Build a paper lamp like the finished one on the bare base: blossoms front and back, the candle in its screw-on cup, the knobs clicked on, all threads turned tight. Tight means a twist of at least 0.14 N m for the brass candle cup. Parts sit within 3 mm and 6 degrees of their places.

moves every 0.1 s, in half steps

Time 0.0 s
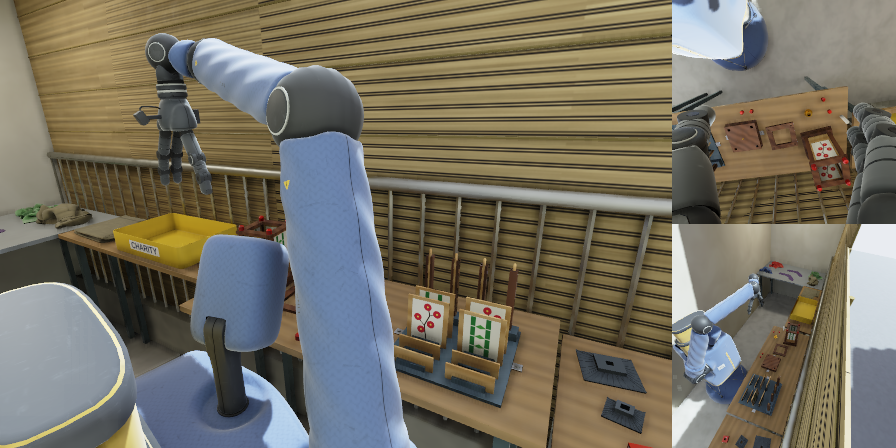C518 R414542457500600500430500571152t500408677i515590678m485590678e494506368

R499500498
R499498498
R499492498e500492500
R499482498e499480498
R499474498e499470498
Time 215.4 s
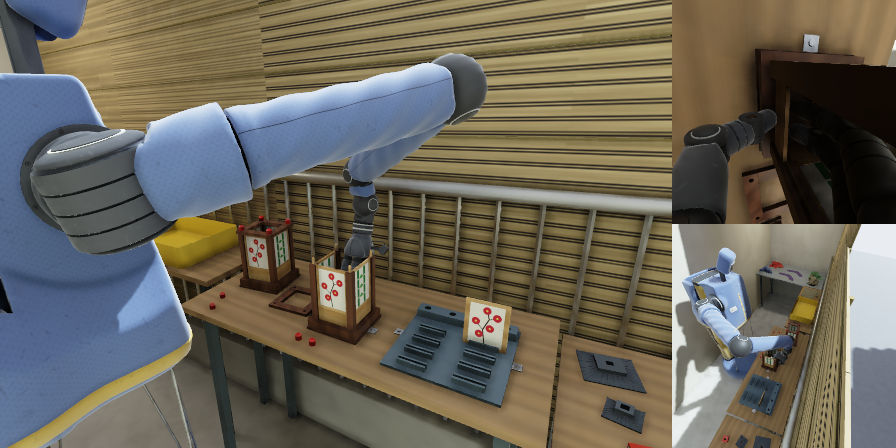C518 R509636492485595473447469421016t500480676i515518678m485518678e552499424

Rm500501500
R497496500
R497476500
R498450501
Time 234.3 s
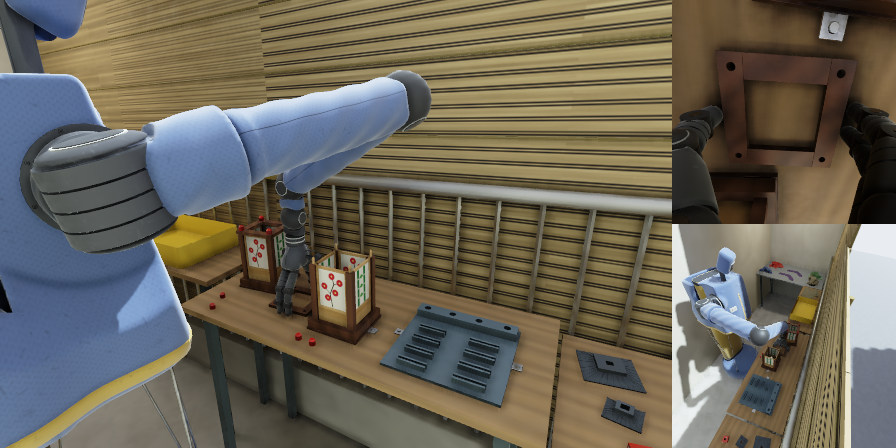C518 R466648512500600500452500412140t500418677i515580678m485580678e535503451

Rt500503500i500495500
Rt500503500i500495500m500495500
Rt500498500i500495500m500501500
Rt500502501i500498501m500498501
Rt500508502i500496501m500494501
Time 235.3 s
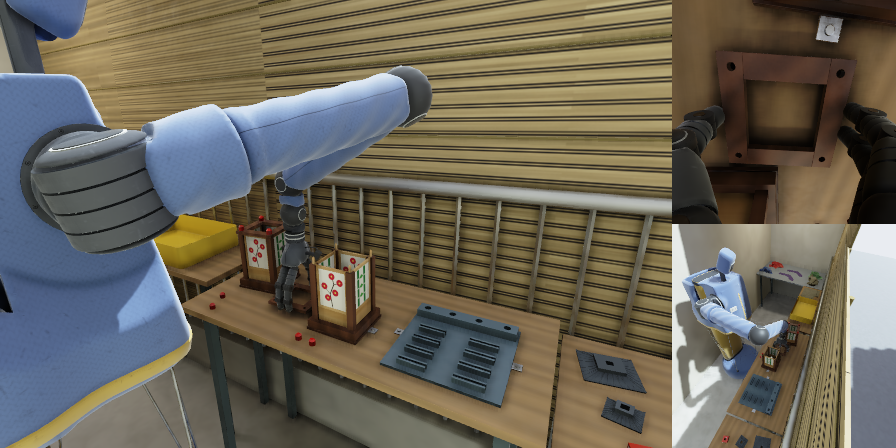C518 R466643512500600500452501412135t500420677i515577678m485577678e535500450

R504416495e506436471
R509406491e509434464
R511402488e508432460
R512398486e506430457
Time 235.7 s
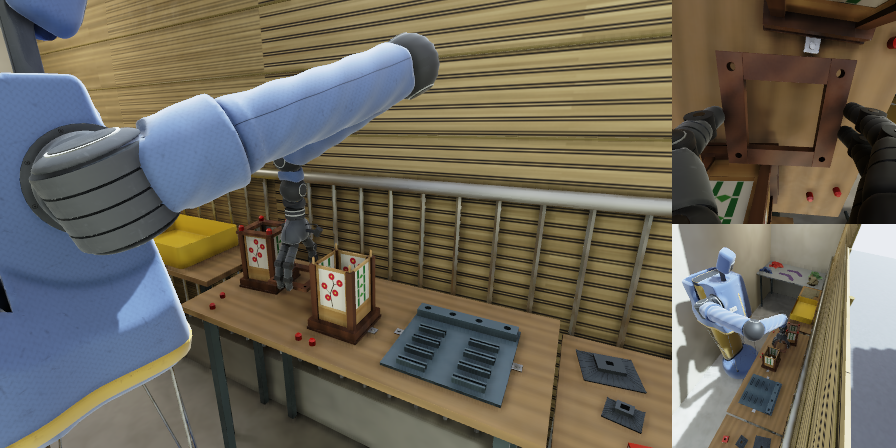C518 R468623510501600501452501412135t500420677i515577678m485577678e536485443

R511398488498502501500e504430453
R511396488e503432452
R514400485e503436452
R523408477e507442444
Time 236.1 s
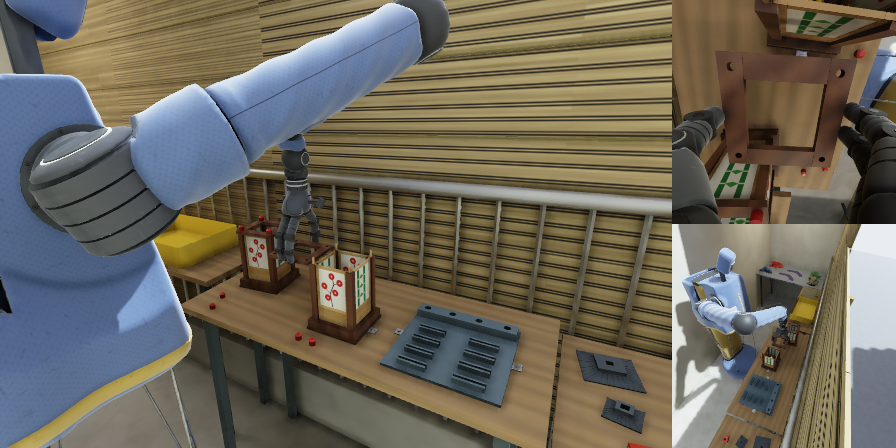C518 R471602507500600501451500413135t500420677i515577678m485577678e537470432

R535420466499502498500e517448430
R552450449500504500500e526474423
R566478437e538490412
R573494429498504501500e542500407
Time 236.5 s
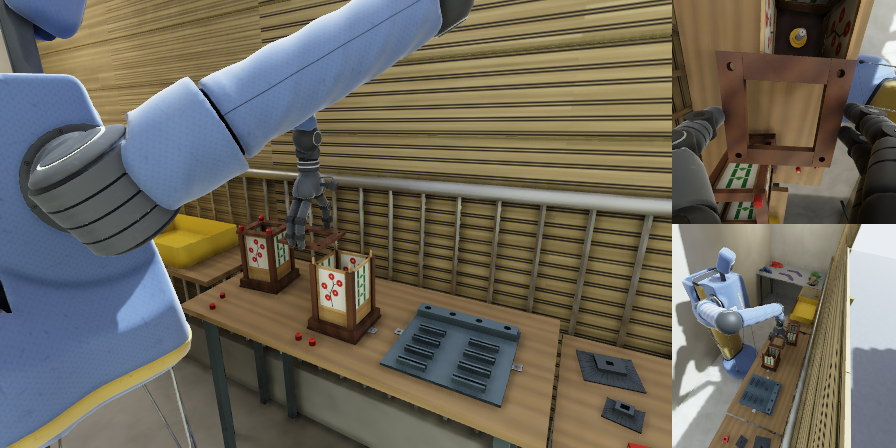C518 R483590497500600501450501413135t500420677i515577678m485577678e543463414

R573496429e538502408
R570496433499504498500e533502411
R561498440499504498500e528506422
R542510458e520512449
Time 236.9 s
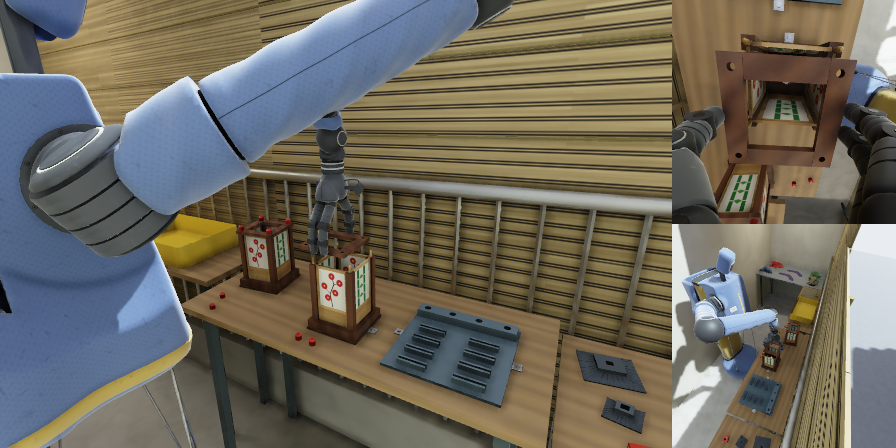C518 R498589482500600501447500415135t500420677i515577678m485577678e551464394

R521520478
R505518494
R499508498
hold
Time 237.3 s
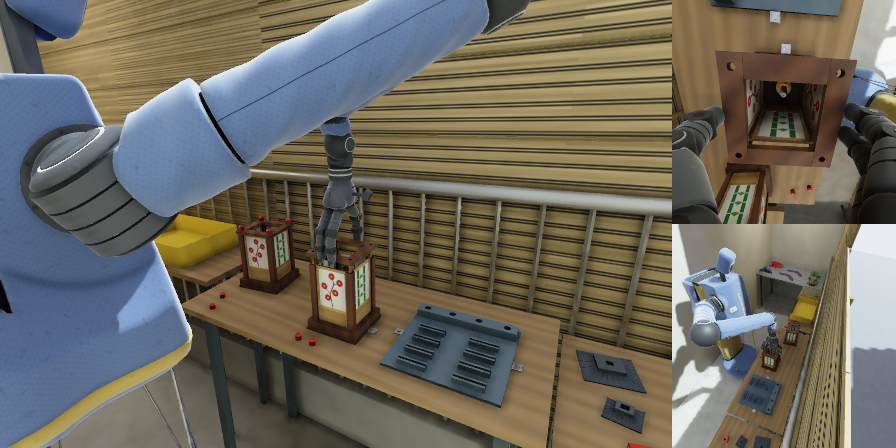C518 R502593479500600500447500415135t500420677i515577678m485577678e553466392

hold
hold
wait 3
R496498501
hold
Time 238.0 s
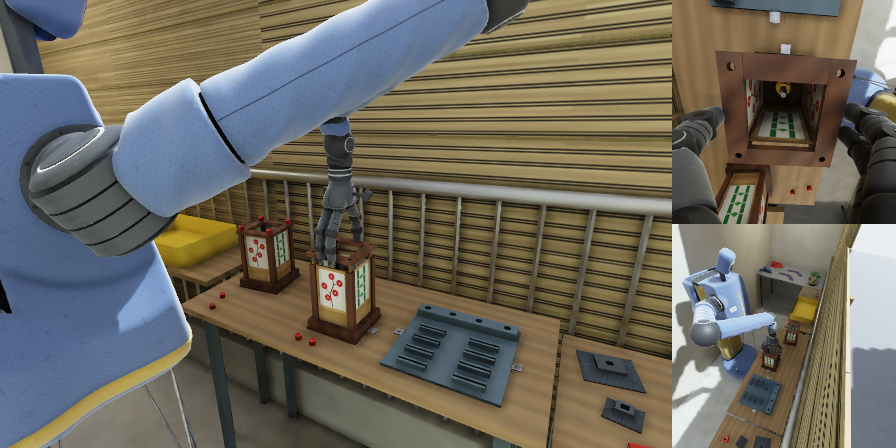C518 R502593479500600500447500415135t500420677i515577678m485577678e553466392

hold
hold
R497500500500502500500
R497502500
R497506500
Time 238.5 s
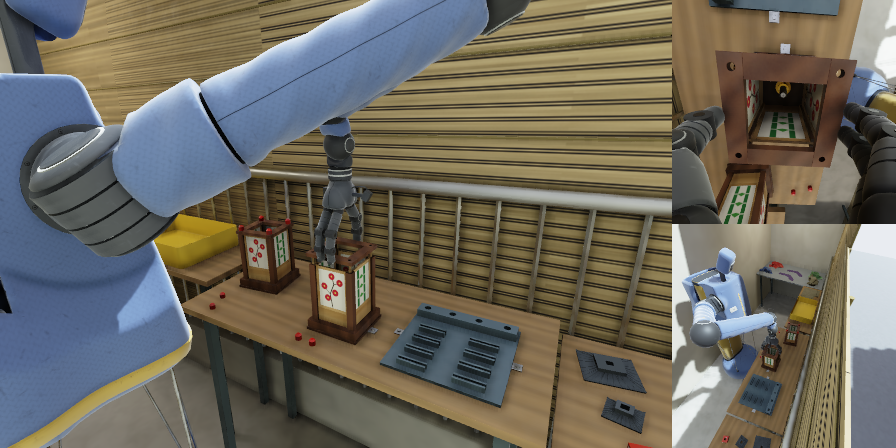C518 R501593479500600500446500416135t500420677i515577678m485577678e553466392

R497506500
R497506500
R498506501
R498506501
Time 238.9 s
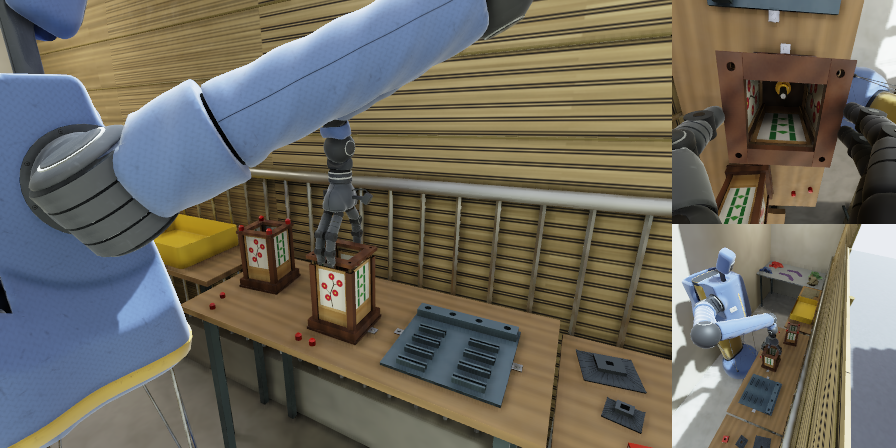C518 R502595479500600500446500416135t500420677i515577678m485577678e553468392

R497508500
R497512500
R497516500
R497514500
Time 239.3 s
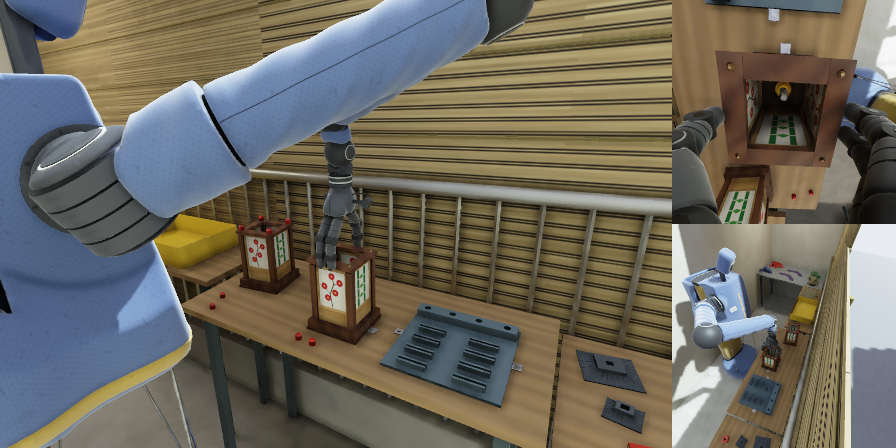C518 R502598479500600500446500416135t500420677i515577678m485577678e554469393

R497508500
R497504500
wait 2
Rt500510502i500492501m500492501
Rt500503501i500497501m500497501
Rt500499500i500501500m500501500
Rt500498500i500502500m500502500
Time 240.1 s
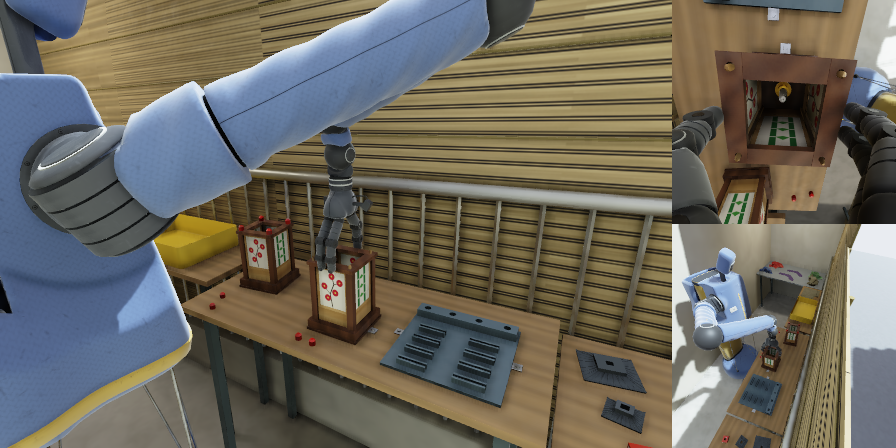C518 R502599479500600500446500416138t500418677i515579678m485579678e554470394

Rt500497500i500503500m500503500
Rt500496500i500504500m500504500
Ri500504500m500504500
Rt500499500
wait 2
R497496500
R497482500
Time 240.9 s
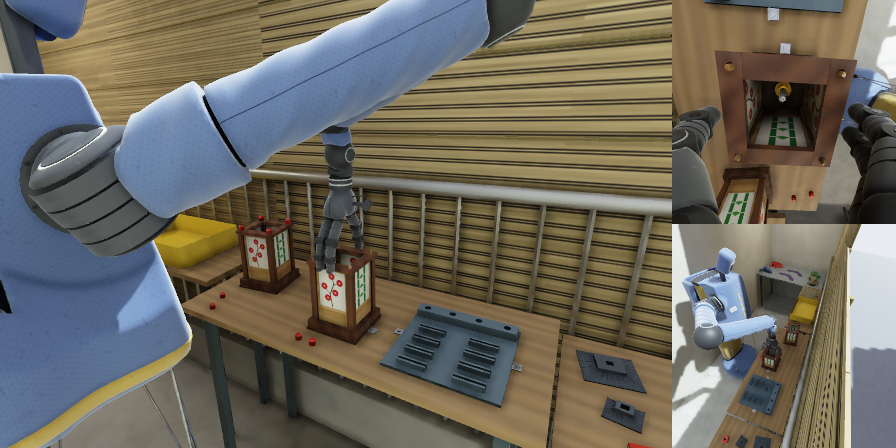C518 R502598479500600500446500416146t500415677i515583678m485583678e554470393

R496468501e491476491
R496464501
R497470500
R498484501
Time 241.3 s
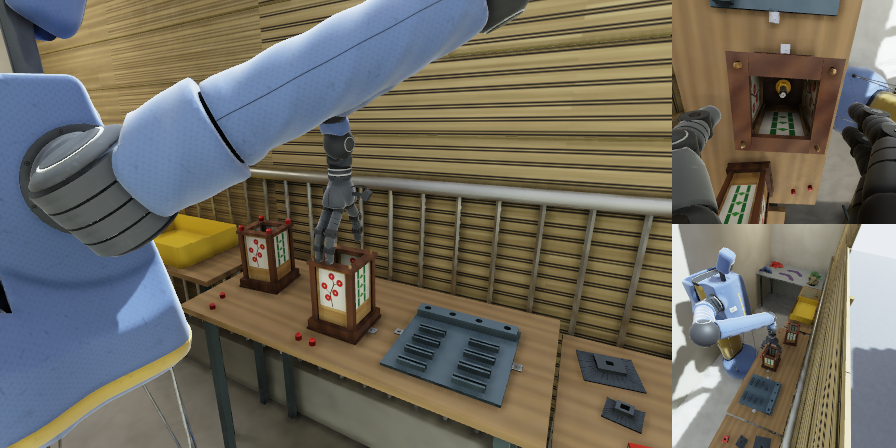C518 R502592479500600500446500416146t500415677i515583678m485583678e553466391

R498494501
hold
hold
R484498499500504500500t500506500i500495500m500496500
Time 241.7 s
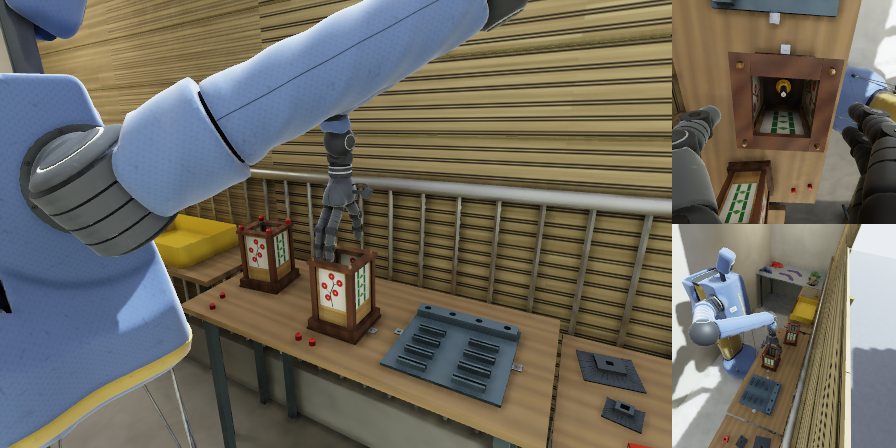C518 R502591479500600500446500416146t500415677i515583678m485583678e553465391

R473496500500506500500t500514500i500488500m500488500
R461494500500508500500i500488500m500488500
R452494502500512500500i500488500m500488500
R443494503500514500500t500504500i500488500m500488500
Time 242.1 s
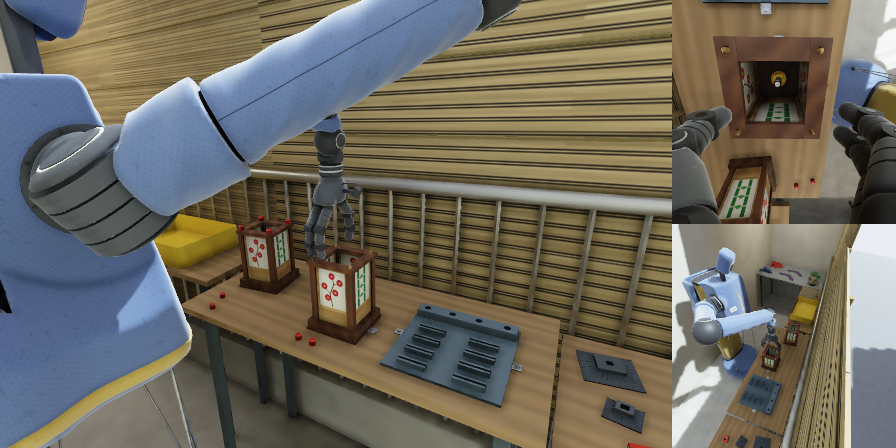C518 R494590479500600500441500419120t500428677i515571678m485571678e551465395

R437494505500516500500t500504500i500488500m500488500e484488536
R435496504500516500500t500505500i500488500m500488500
R433500506500516500500t500507500i500488500m500488500
R435506509500516500500t500508500i500488500m500488500
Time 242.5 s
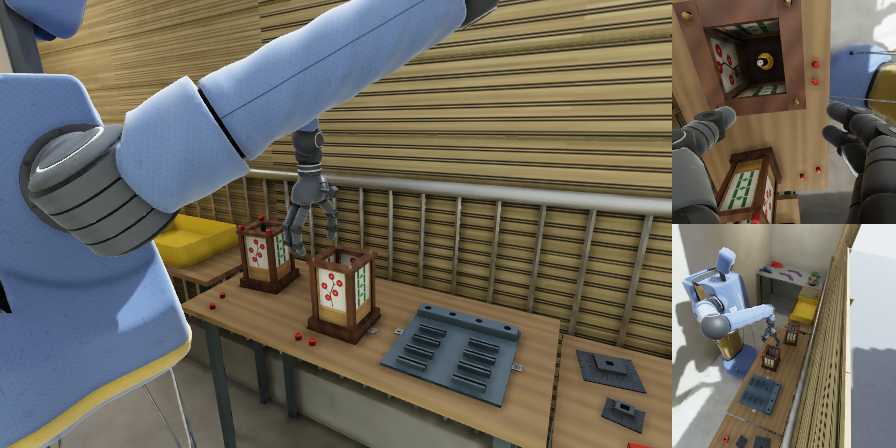C518 R481589480501600501431501427101t500433677i515557678m485557678e547462404

R436510510498516501500t500509500i500488500m500488500
R438516512498514501500t500509500i500488500m500488500
R439522514500514500500t500509500i500488500m500488500e480510558
R440528513500514500500t500509500i500488500m500488500e478512559
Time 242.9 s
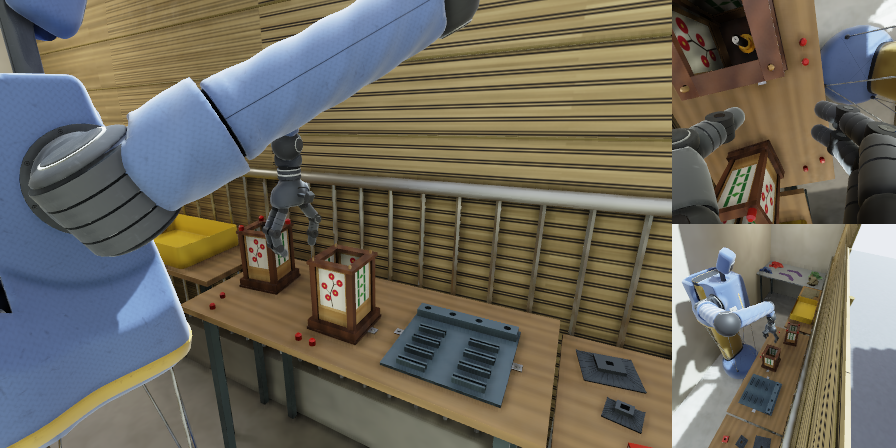C518 R470592482500600500425500434079t500443677i515544678m485545678e543464417

R442528514500514500500t500510500i500488500m500488500e478516559
R444528517501514502500t500512500i500488500m500488500e479520557
R445528519501514502500t500512500i500488500m500488500
R445528519500516500500t500512500i500495500m500495500
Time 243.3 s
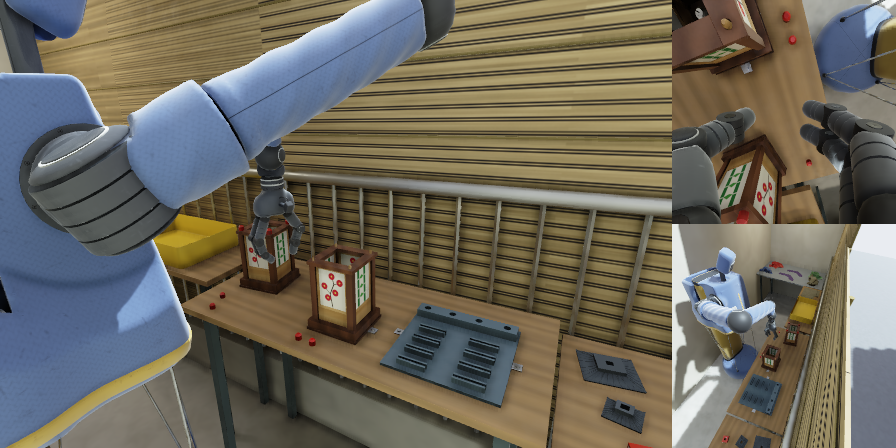C518 R456599486500600500417500444049t500457677i515529678m485529678e537468430

R445528519500516500500t500512500i500495500m500495500
R445528522500514500500t500512500
R445528522500514500500t500501500i500499500m500498500
R446528524501514502500t500503499i500496499m500495499e465522554
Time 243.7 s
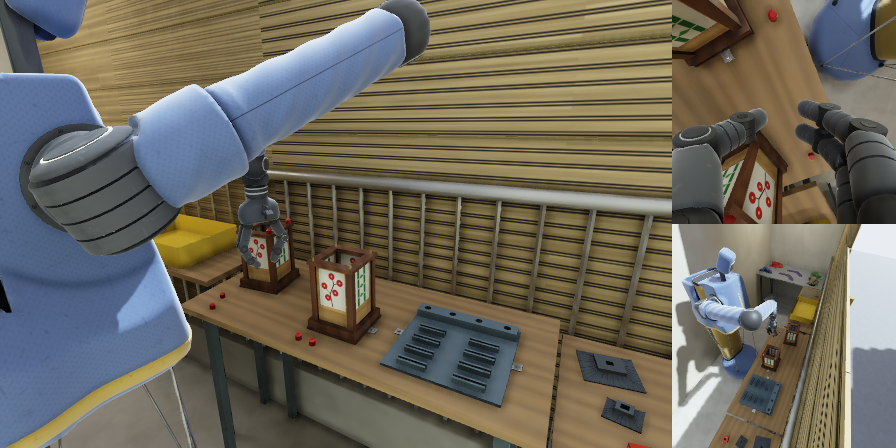C518 R444606491501600499411500454032t500470677i515524678m485524678e530473444

R447530525503514500500t500504500i500499500m500499500
R450528526502514499500t500505499i500498499m500498499
R451528527500514500500t500508498i500496499m500496499
R450528530500514500500t500503500i500501500m500501500
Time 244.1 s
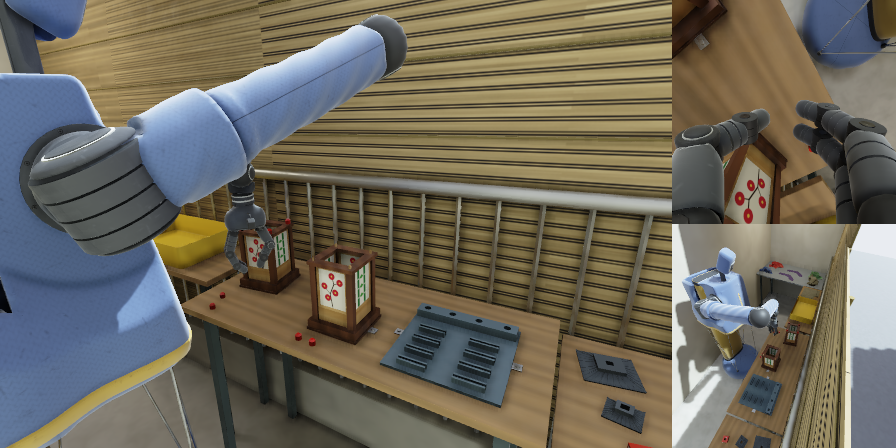C518 R434612497501600500407500464026t500473676i515522677m485522677e522478456

R450530530500514500500t500502500i500499500m500499500
R451528532501514502500t500505499i500497499m500497499
R451528532503514500500t500500501i500502501m500502501e459524543
R453528533502516499500t500499501
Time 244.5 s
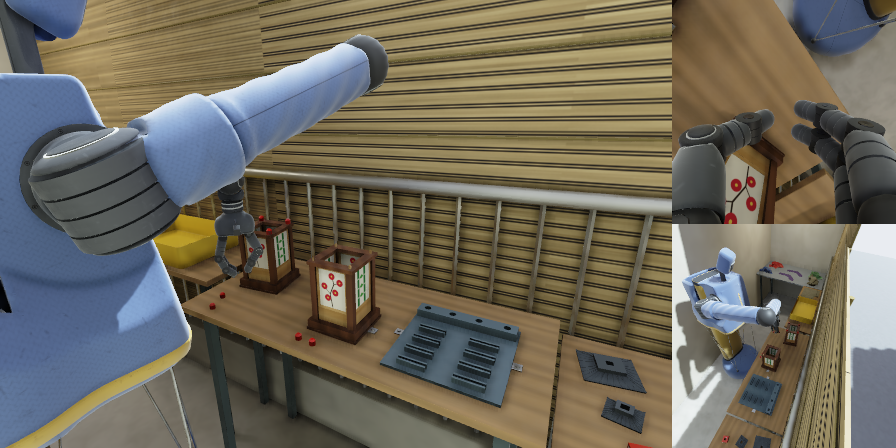C518 R425617503500600500404500473020t500477675i515520677m485520677e513484466

R454530535500516500500
R456530535501514502500
R458528537503514500500m500501500
R456528535502514499500
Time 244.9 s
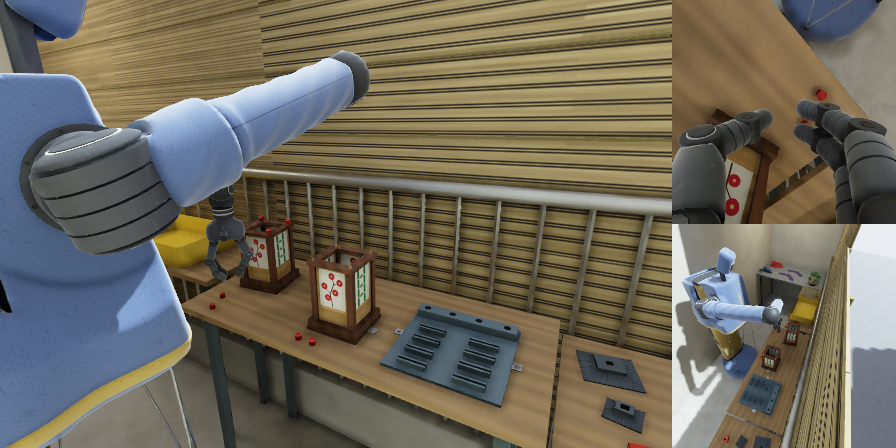C518 R414625512500600500401500486025t500475677i515523678m485523678e504491475

R458530537500514500500e458528534
R460530538500514500500e459526532
R464530535503512500500
R468528527503510500500
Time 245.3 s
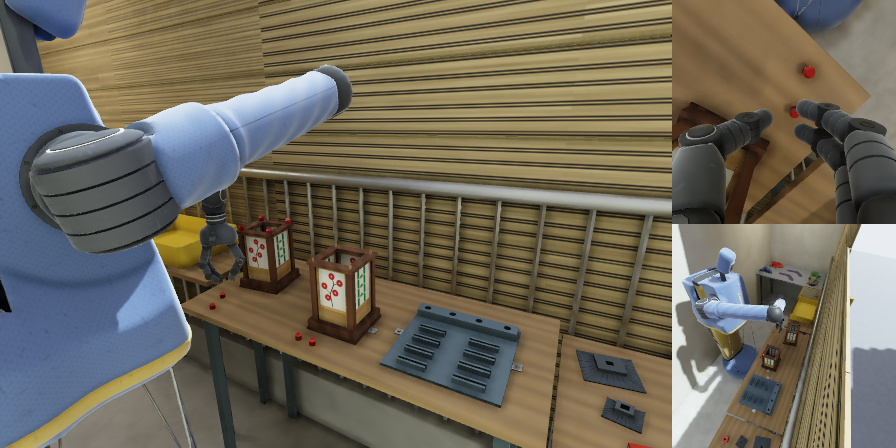C518 R406631519501600499400500495026t500475677i515523678m485524678e495498482

R478526521500508500500
R485524513500506500500
R493518505
R498510501
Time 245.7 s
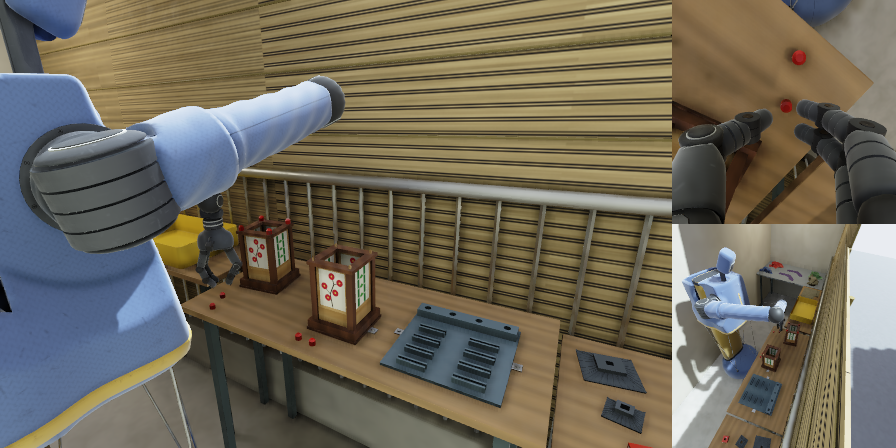C518 R402636523500600500400500500026t500475677i515523678m485524678e491502485

hold
hold
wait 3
R500500497
hold
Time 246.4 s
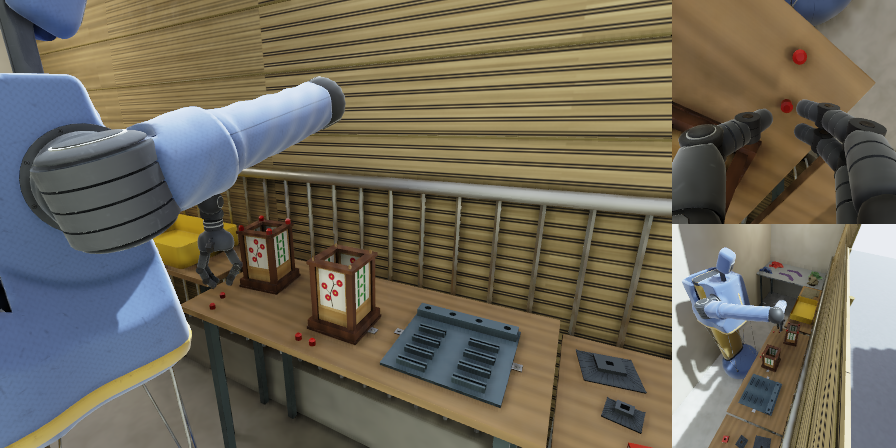C518 R402637523500600500400500500026t500475677i515523678m485524678e492503485

hold
hold
R499514498
R499528498
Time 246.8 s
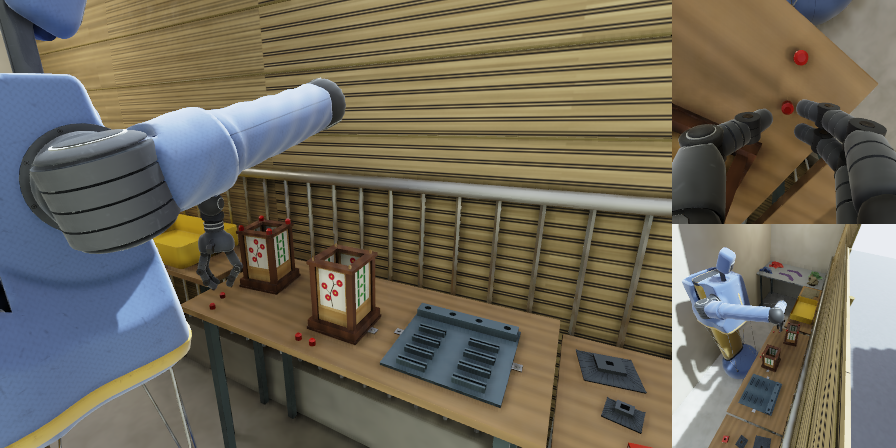C518 R402639523500600500400500500026t500475677i515523678m485524678e492504485

R497534500
R497532500
R499530498
R499524498e500512503
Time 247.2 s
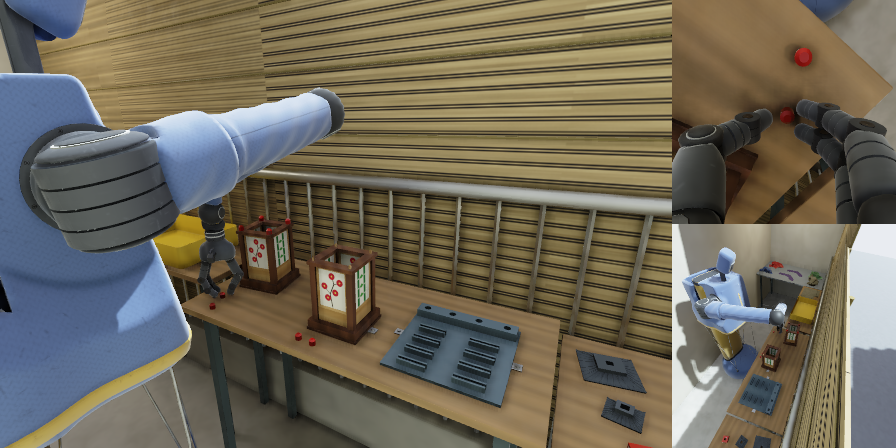C518 R402646523500600500400500500026t500475677i515523678m485524678e491509486

R499514498e497506502
hold
hold
hold
Rt500505500i500495500m500495500
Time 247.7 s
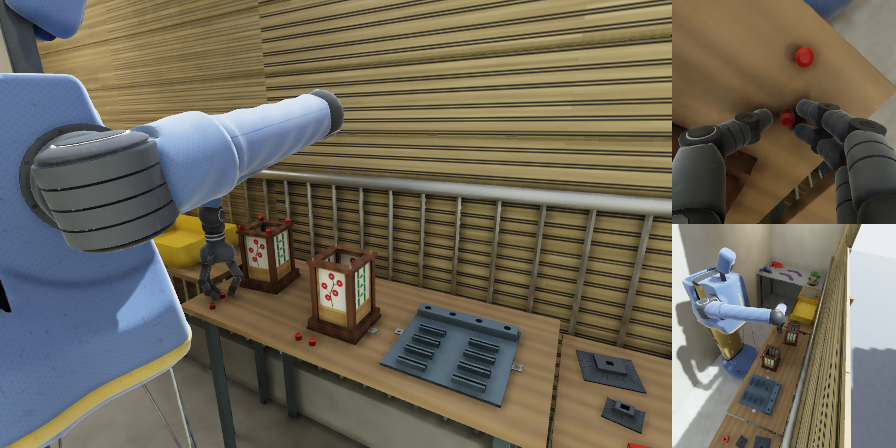C518 R402647523500600500400500500026t500475677i515523678m485524678e490510487

hold
Rt500505500i500494500m500495500
Rt500505500i500494500m500495500
Rt500505500i500495500m500495500
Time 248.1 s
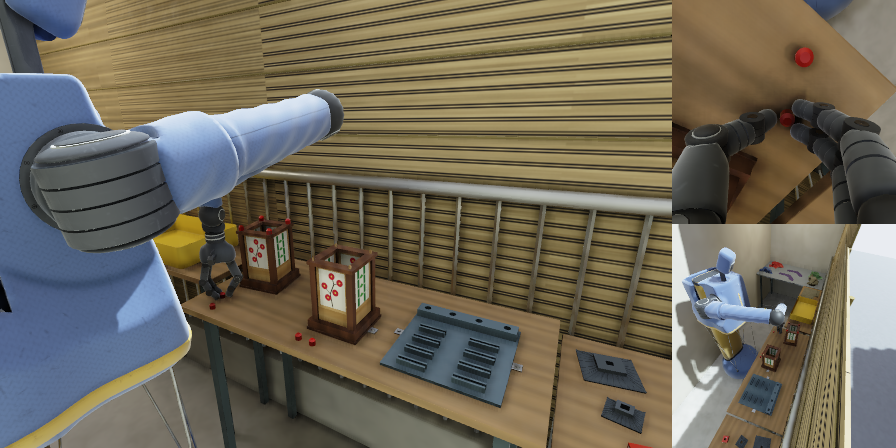C518 R402647523500600500400500500016t500480677i515518678m485519678e490510487

Rt500505500i500494500m500495500
Rt500505500i500494500m500494500
Rt500501500i500494500m500499500
Rt500502499i500498499m500498499
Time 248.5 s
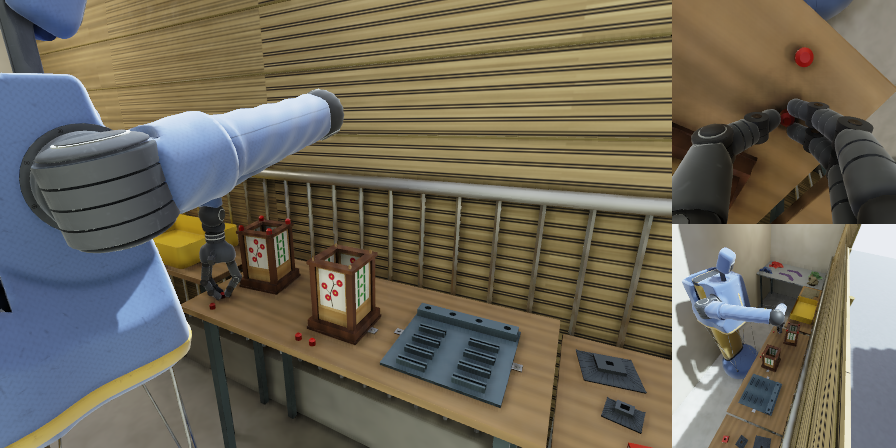C518 R402647523500600500400500500007t500484677i515513679m485514679e490510487

Rt500505498i500497498m500496498
R500488500i500498498
R500468500i500498499m500497499
R514450495t500504498
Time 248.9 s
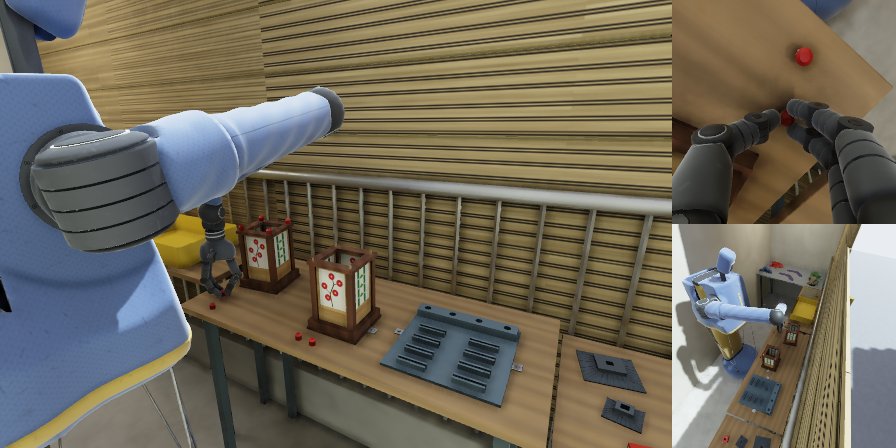C518 R402644523500600500400500500006t500485677i515512678m485514678e491507486

R535440487
R559440483e553446460
R574444480500500500500i500497499
R584448477t500505498m500496498
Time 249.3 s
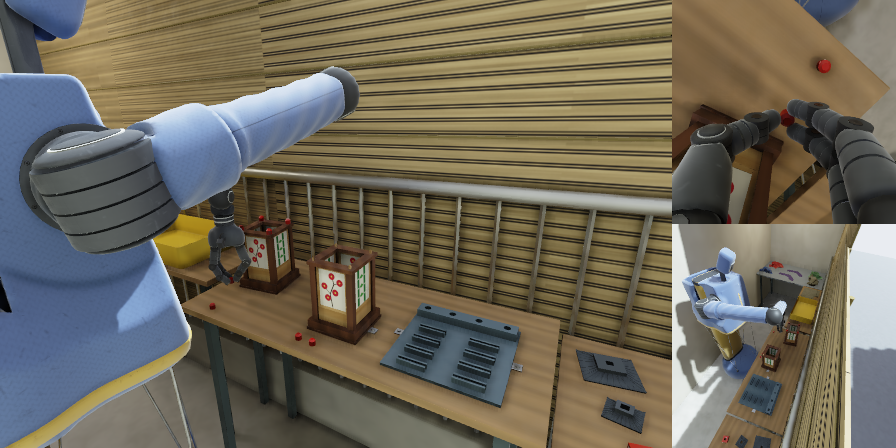C518 R414631520500600501400500500006t500485677i515513678m485514678e502497478

R588450475
R588448475499500498500
R584450477e558452437
R584448477e558452433
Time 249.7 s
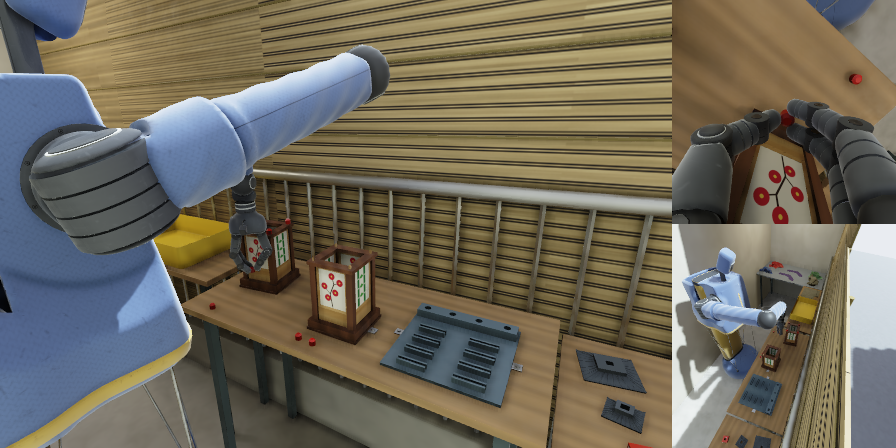C518 R433620515501600501400501500006t500485676i515513678m485514678e517487464

R586450476e555456429
R587450478
R586448476
R586448476499500498500
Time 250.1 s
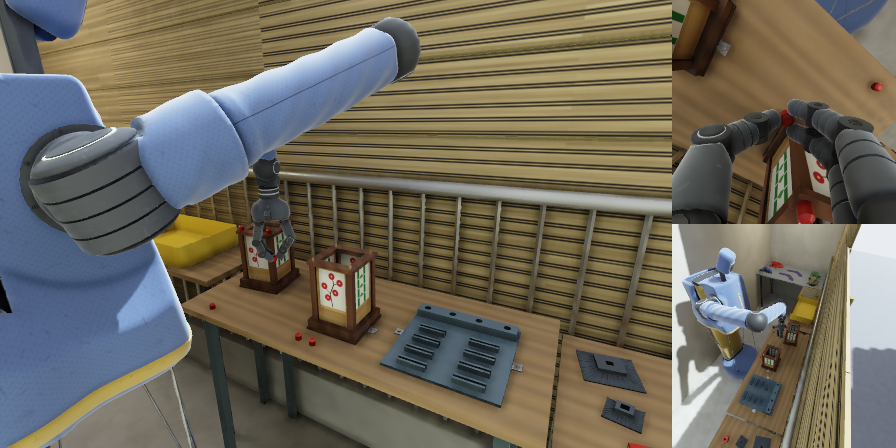C518 R450610511501600501400501500006t500485676i515513678m485514678e530478447

R586450476e539462426
R587450478e536460423
R584448477499500498500
R586452476
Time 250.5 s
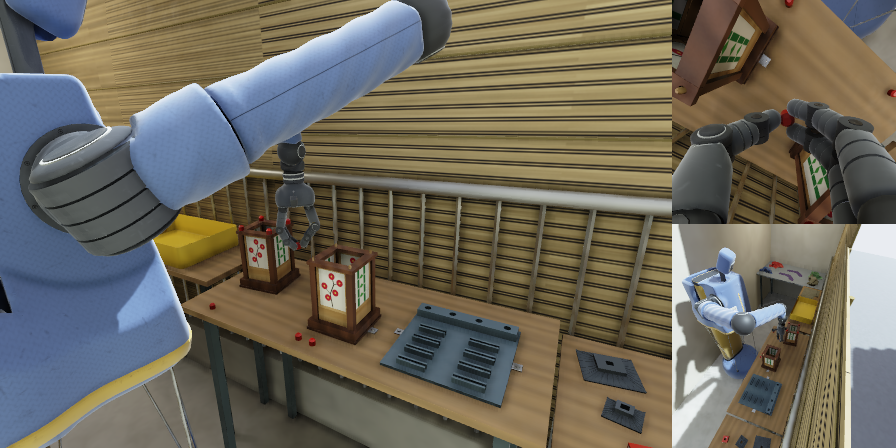C518 R472598505501600500400501500006t500485676i515513678m485514678e539471430

R588456475
R589464477e527478427
R587472478498500497500
R571490482
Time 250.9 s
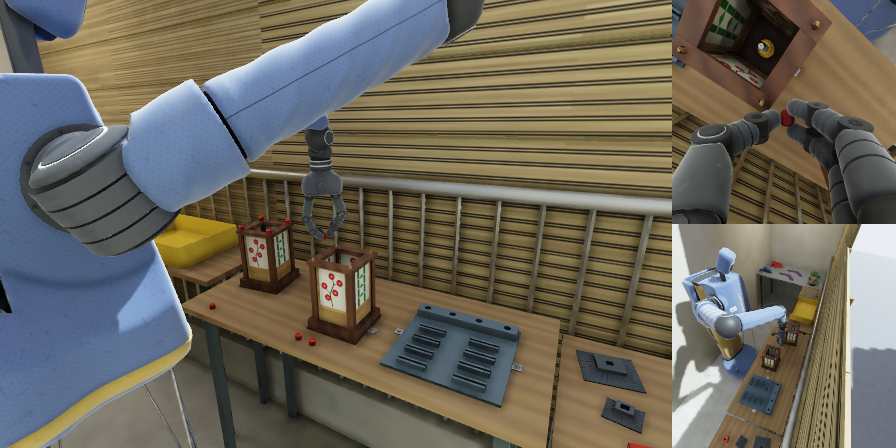C518 R492590500502600500400502500006t500485676i515513678m485514678e545466414

R542512487
R518520495
R504512499
hold
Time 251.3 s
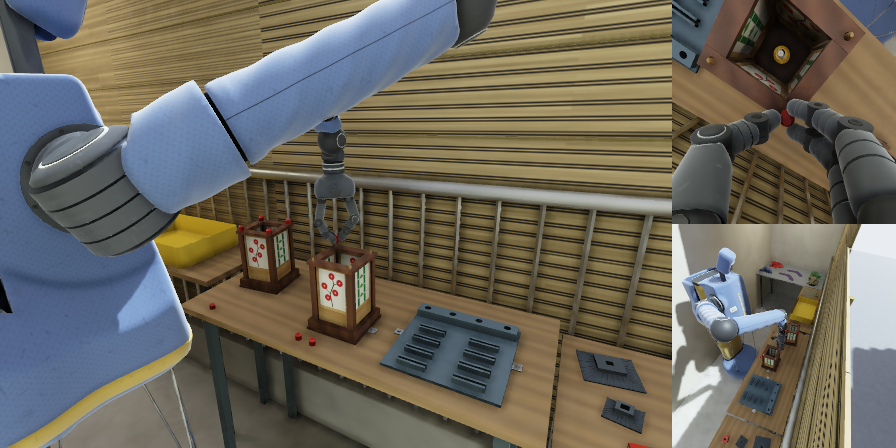C518 R498592498502600499400502500006t500485676i515513678m485514678e548468410

hold
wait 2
R496500501
hold
R496498501
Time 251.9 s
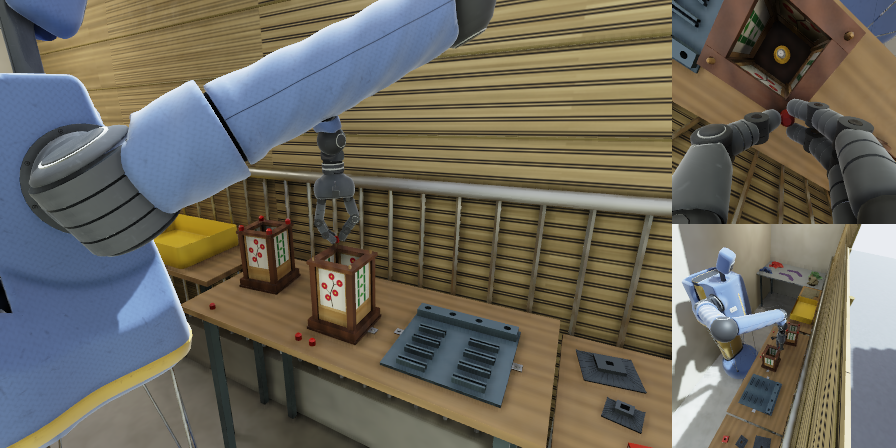C518 R498592498502600499400502500006t500485676i515513678m485514678e547468411

hold
Ri500496498m500497499
hold
R496502501
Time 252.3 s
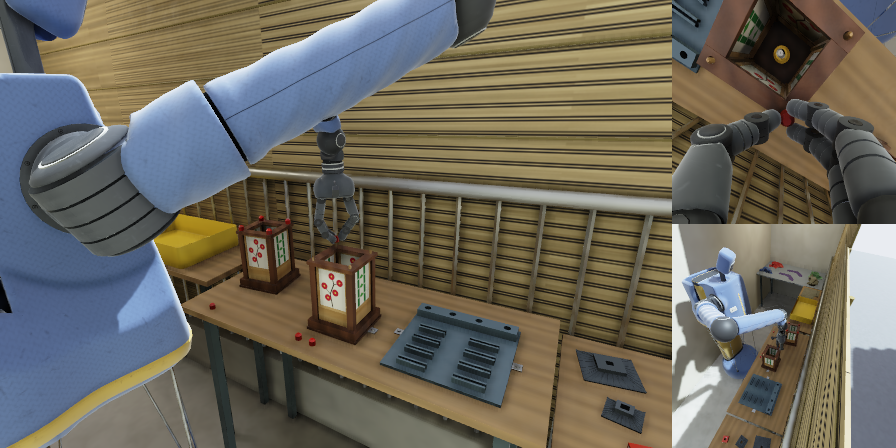C518 R498592499502600499400502500006t500485676i515512678m485514678e547468411

R496504501
R496506501
R497506500
R497506500
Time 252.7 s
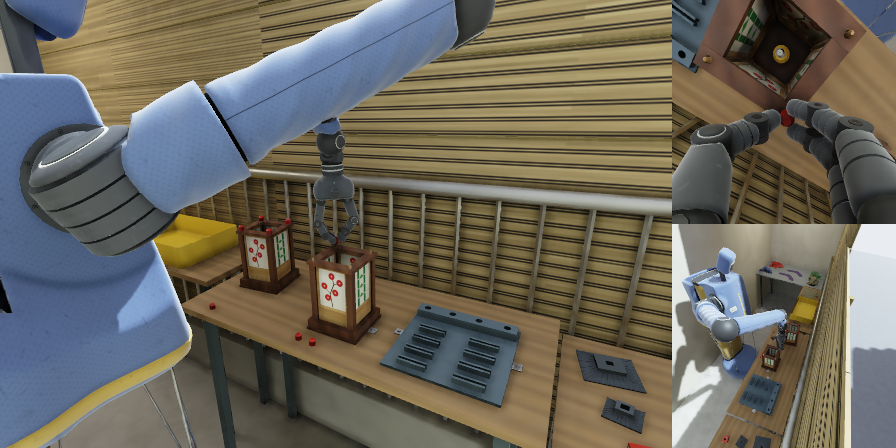C518 R498593499503600499400503500006t500485676i515512678m485514678e548469411

R497506500
R497508500
R497508500
hold
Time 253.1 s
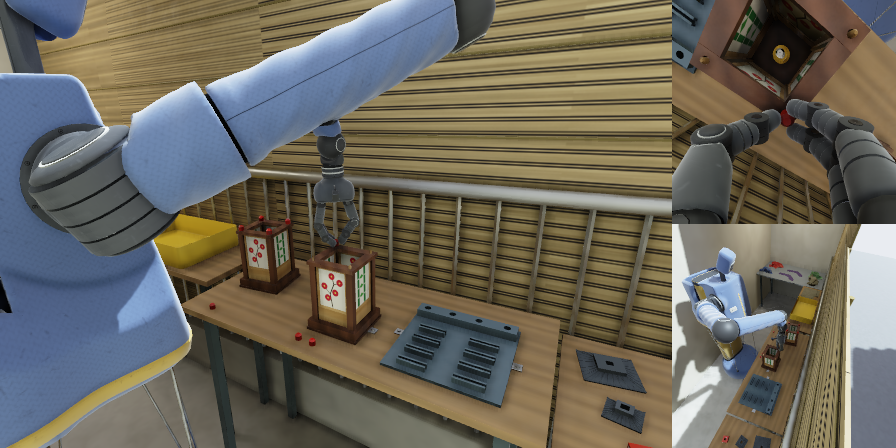C518 R498595499502600499400502500006t500485676i515512678m485514678e548470412

hold
hold
Rt500503499i500499500m500498500
Rt500501500i500499500m500499500
Rt500498500i500502500m500501500
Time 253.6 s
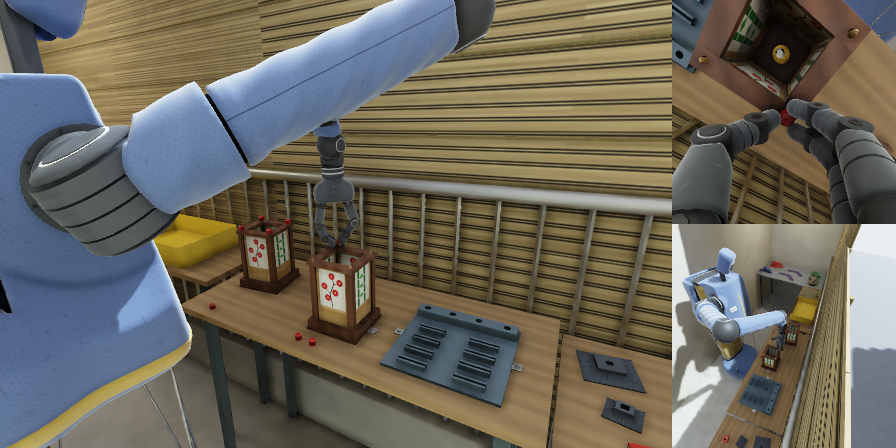C518 R498595499502600499400502500006t500485677i515513678m485515678e548470412

Rt500497500i500503500m500503500
R496500501t500496500i500504500m500504500
Rt500492500i500510500m500509500
Rm500507500
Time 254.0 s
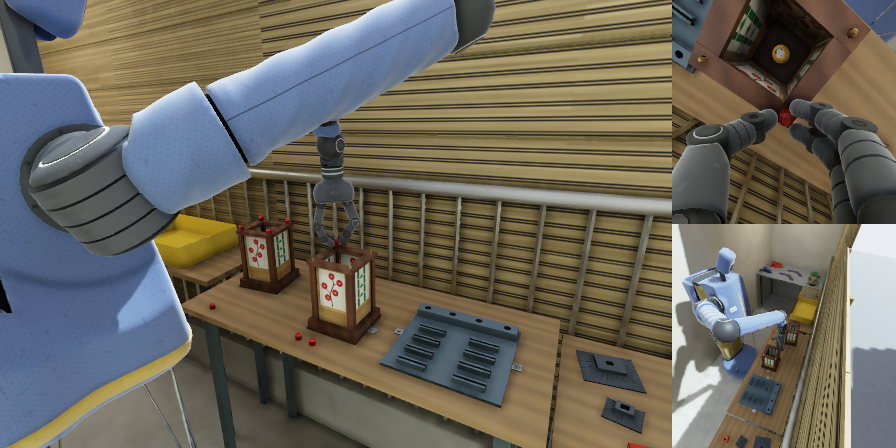C518 R498595499502600499400502500013t500481677i515516678m485517678e548470412

hold
hold
hold
R496490501500500497500
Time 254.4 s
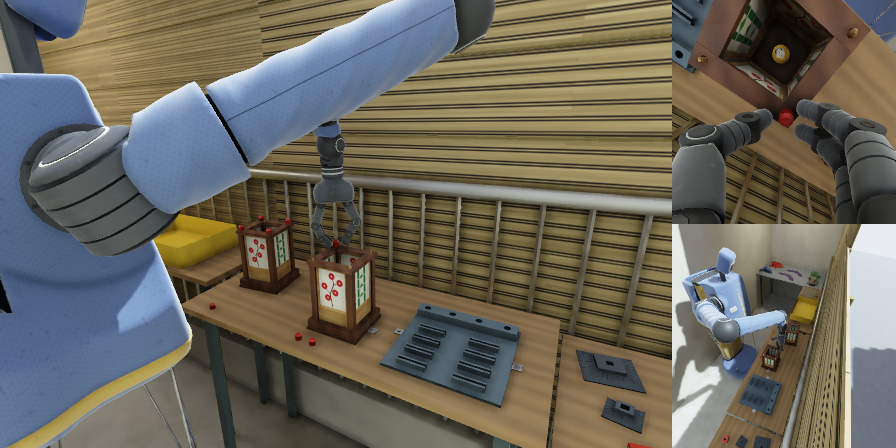C518 R498595499502600499400502500026t500475677i515523678m485524678e548470412

R490474500501500494500
R478472501501500487500e472464522
R466490500500500476500e447450557
R462504502500500473500e433444572
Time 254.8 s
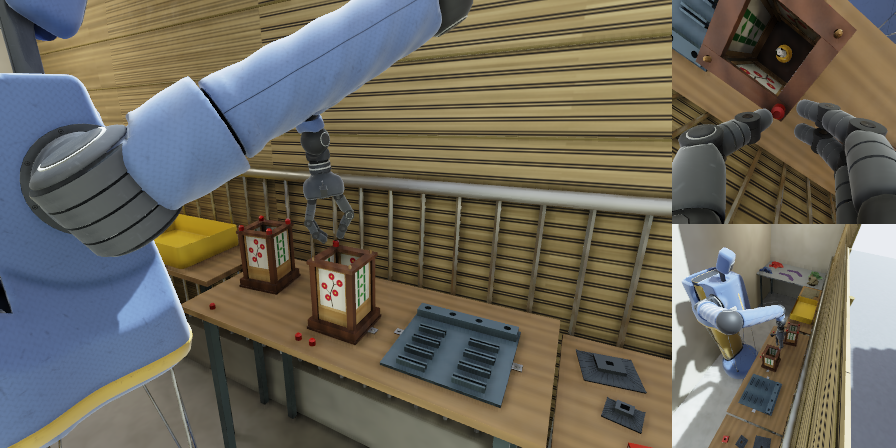C518 R493592499515599500401515500026t500475677i515524678m485524678e541463418

R468512500501500480500e439456560
R483518500501500487500e460474540
R492524499
R497526500
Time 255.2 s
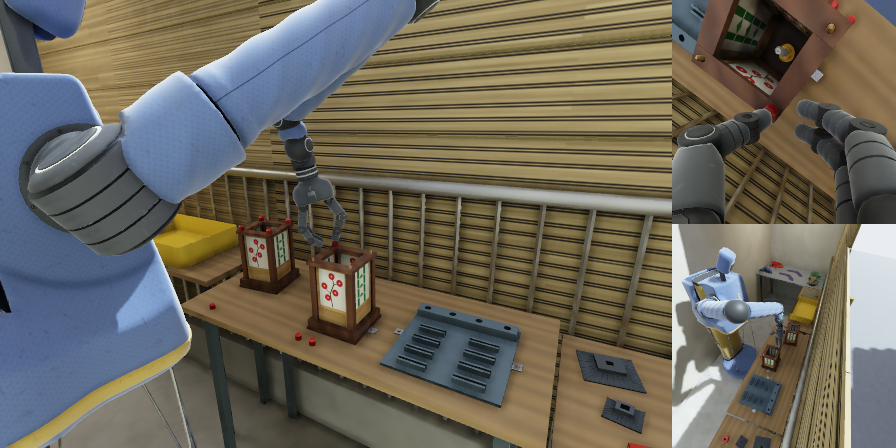C518 R491594499524597501403524500027t500474676i515524678m485524678e532456427

R497534500
R496534498
R496534498t500503501
hold
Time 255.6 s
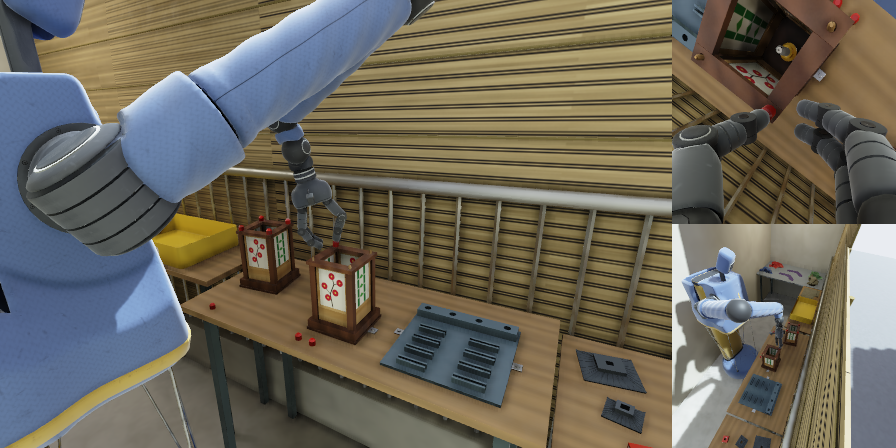C518 R490595499527596501404527500029t500472676i515524678m485524678e531457430

Rt500505502
Rt500506502
hold
Rt500506502
Rt500506502
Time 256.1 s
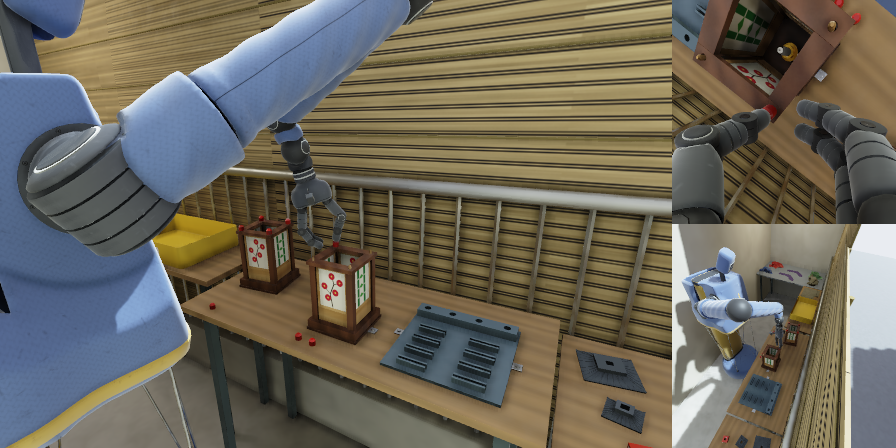C518 R490595499527596501404527500028t500473676i515524678m485524678e530456430

Rt500507502
Rt500507501
Rt500507501
hold
Rt500507501
R498534497498500511500t500507500
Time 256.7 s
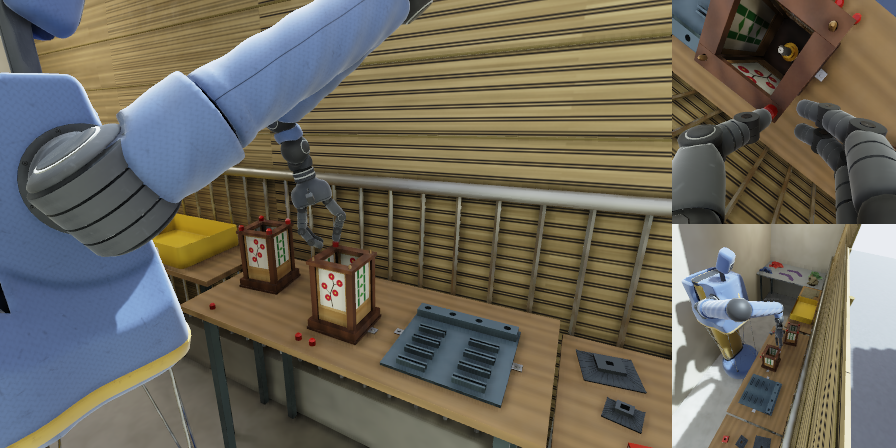C518 R491595499527596501404527500027t500474677i515524678m485524678e530456430

hold
Rt500507500
R496534498t500507500
hold
hold
